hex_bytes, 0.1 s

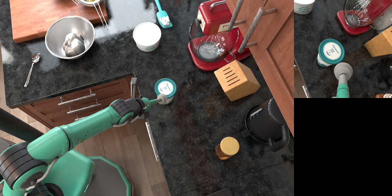R 11 1000 386, 50 75 44, 86 -47 -17, 40. Camera 1184, -5 93 36, 100 5 0

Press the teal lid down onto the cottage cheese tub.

79B83071D76B85E811000
